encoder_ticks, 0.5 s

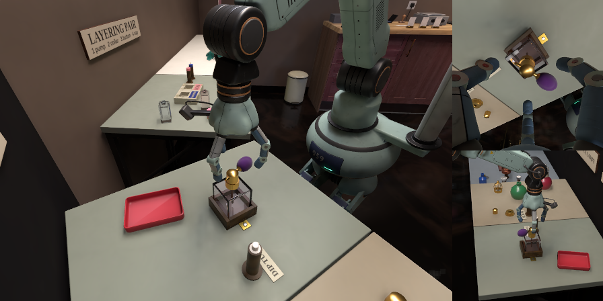R joints -7 20 88 -1 62 165, 502 64 162, -1 0 -100, -92 -39 0, 92, tips 0 -54 146, 47 27 146, -47 27 146. Torso joints 192. Base. Camera 717 380 473, -43 -68 -59, -85 53 0
1965,2273,3044,2033,2758,3921,92,0,-54,146,47,27,146,-47,27,146,192,0,0,2048

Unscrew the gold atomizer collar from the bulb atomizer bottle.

1966,2282,3054,2033,2740,3977,75,0,-42,146,36,21,146,-36,21,146,192,0,0,2048
